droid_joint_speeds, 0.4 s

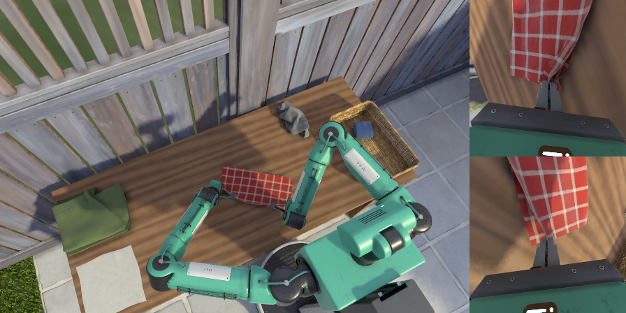R joints 95 -7 -125 121 64 -88 83, 374 6 836, 46 -26 -85, 65 -54 53, 2. L joints 85 60 -113 108 78 -33 -80, 588 258 836, 35 -41 -84, -65 54 -54, 2. Torso joints 637. Base. Camera 75 438 2326, 39 -19 -90, -43 -90 1

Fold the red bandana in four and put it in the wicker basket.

[0.19, 0.39, 0.25, 0.14, 0.21, 0.18, -0.33, 1.00, 0.25, -0.22, 0.06, -0.03, 0.06, -0.54, 0.23, 1.00, -0.005, 0.000, 0.000, 0.000]
